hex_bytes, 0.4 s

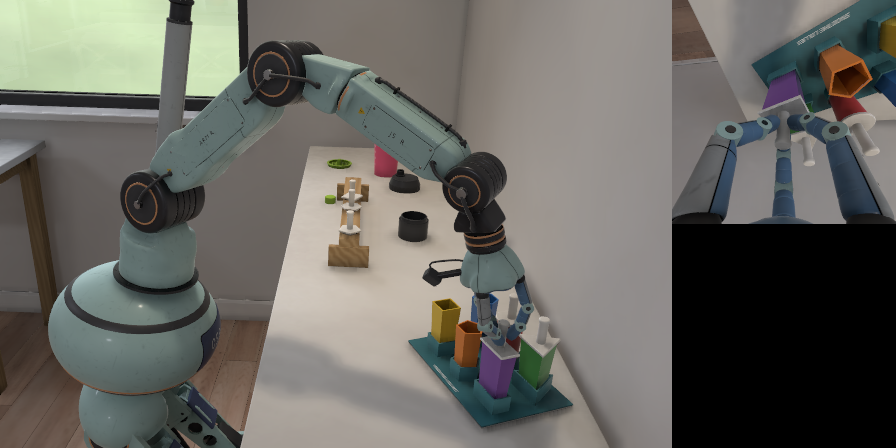R 276 531 871, 27 96 -5, 59 -12 80, 9, tips 0 -14 146, 12 6 145, -10 5 145. Base. Camera 673, 1 38 93, 100 -3 0

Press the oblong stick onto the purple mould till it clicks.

8177F4867800800800FFF800800800800800800800800800800800800
